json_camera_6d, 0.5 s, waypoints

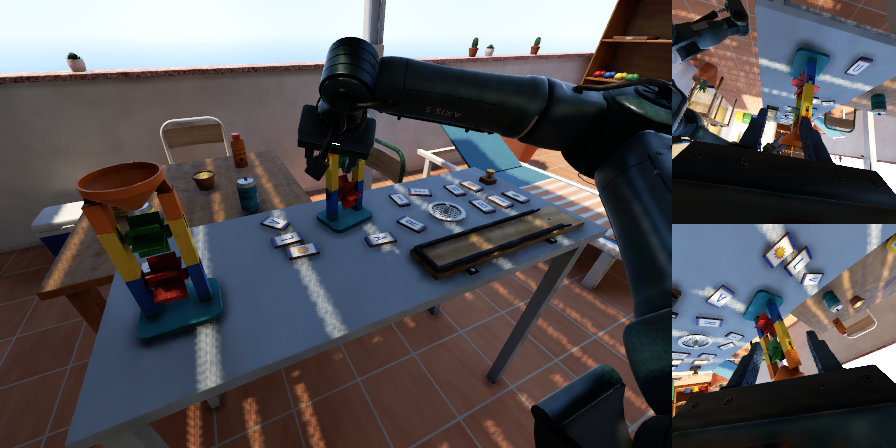R -12 -114 518, -13 25 96, -98 -17 -9, 61. L -434 28 282, 67 39 63, -41 -51 76, 44. Base. Head -23 34. Camera 441, 0 -83 -56
{"right": {"position": [-0.012, -0.114, 0.518], "rotation": [-0.142, 0.953, -0.269, -0.981, -0.172, -0.091], "gripper": 0.061}, "left": {"position": [-0.434, 0.028, 0.282], "rotation": [-0.621, 0.762, 0.184, -0.407, -0.514, 0.756], "gripper": 0.044}, "base": [0.000, 0.000, 0.000], "head": [-0.401, 0.598]}

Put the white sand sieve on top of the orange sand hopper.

{"right": {"position": [0.119, -0.104, 0.623], "rotation": [-0.379, 0.901, -0.211, -0.917, -0.333, 0.220], "gripper": 0.044}, "left": {"position": [-0.434, 0.028, 0.283], "rotation": [-0.622, 0.761, 0.183, -0.406, -0.514, 0.756], "gripper": 0.044}, "base": [0.000, 0.000, 0.000], "head": [-0.401, 0.598]}
